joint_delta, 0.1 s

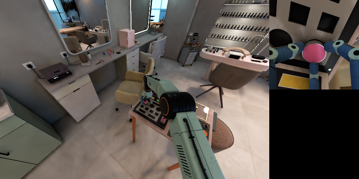R joints -26 58 52 -3 64 -32, 588 297 31, -1 0 -100, 51 86 0, 38, tips 0 -28 146, 24 14 146, -23 13 146. Torso joints 287. Base. Camera 50 235 689, 69 22 -69, 31 -95 0

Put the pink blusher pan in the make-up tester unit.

R500504500500497500485t500509497i488492495m512493495
